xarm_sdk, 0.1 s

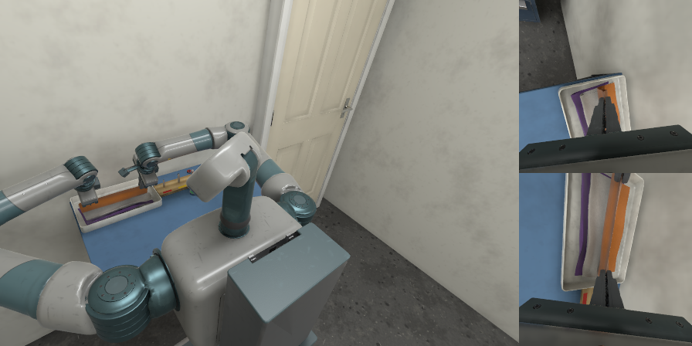R 671 19 876, 50 0 -87, 87 1 50, 2. L 670 221 877, 50 1 -86, 86 1 50, 3. Base. Camera -258 259 1620, 59 -57 -57, -62 -77 14
right.set_servo_cartesian([670.8, 18.7, 876.5, 150.0, 0.0, 90.6])
right.set_gripper_position(16)
left.set_servo_cartesian([669.9, 220.6, 877.0, 149.8, -0.2, 90.5])
left.set_gripper_position(19)
base.move(0.0, 0.0, 0.0)

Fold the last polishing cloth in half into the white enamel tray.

right.set_servo_cartesian([653.2, 18.3, 862.0, 150.1, 0.1, 90.5])
right.set_gripper_position(0)
left.set_servo_cartesian([653.2, 220.5, 862.1, 149.9, -0.2, 90.5])
left.set_gripper_position(42)
base.move(0.0, 0.1, 0.0)
